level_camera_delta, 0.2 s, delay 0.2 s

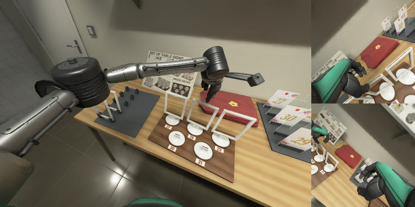R 487 113 104, 0 100 1, 28 -1 96, 22, tips 15 28 124, 24 65 125, 6 65 125, -10 40 66, -21 39 59. L 233 310 372, 3 100 6, -57 6 -82, 26, tips 15 -26 124, 23 -67 125, 6 -68 125, -10 -40 66, -21 -39 60. Base. Head 4 41. Camera 567, 0 68 73, 100 0 0

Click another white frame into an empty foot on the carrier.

R500500500500500500501t500500500i500500500m500500500l501500499 L496529502500500499493t500496500i500505500m500504500r500500500l500500499 B500500500
